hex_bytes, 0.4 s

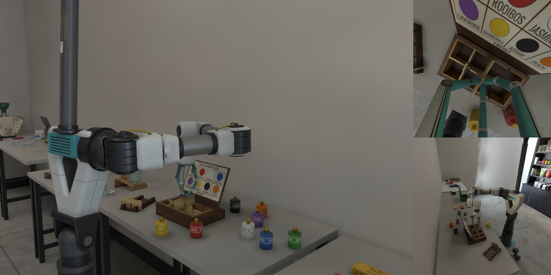R -92 502 1507, -3 100 3, 70 4 -72, 1, tips 0 -8 200, 4 5 199, -4 5 199. Base. Camera 610, 0 16 99, 100 -1 0

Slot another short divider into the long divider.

81180B85082880B801F7D800800800800800800800800800800800800
